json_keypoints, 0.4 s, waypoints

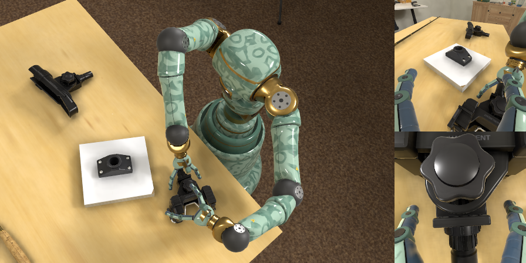R 421 149 33, 15 54 -83, 96 -26 0, 83, tips 0 -49 96, 0 49 97. L 511 217 178, 20 -95 -24, -98 -21 0, 83, tips 0 50 96, 0 -49 97. Camera 790 414 1113, -41 -30 -86, -76 64 14
{"right": {"points": [403.1, 84.6, 132.2, 371.2, 163.1, 32.8, 470.7, 135.9, 32.9], "thumb": [0.0, -48.8, 96.4], "index": [0.0, 49.3, 96.5]}, "left": {"points": [487.2, 330.6, 207.4, 460.9, 206.1, 178.1, 561.9, 227.4, 178.6], "thumb": [0.0, 49.5, 96.1], "index": [0.0, -49.2, 96.6]}}

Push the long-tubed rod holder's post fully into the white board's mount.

{"right": {"points": [403.2, 81.0, 135.7, 371.4, 160.2, 36.8, 471.0, 133.1, 36.9], "thumb": [0.0, -49.8, 96.3], "index": [0.0, 50.1, 96.4]}, "left": {"points": [487.0, 330.4, 207.4, 460.7, 205.8, 178.2, 561.6, 227.1, 178.6], "thumb": [0.0, 49.4, 96.1], "index": [0.0, -48.8, 97.0]}}
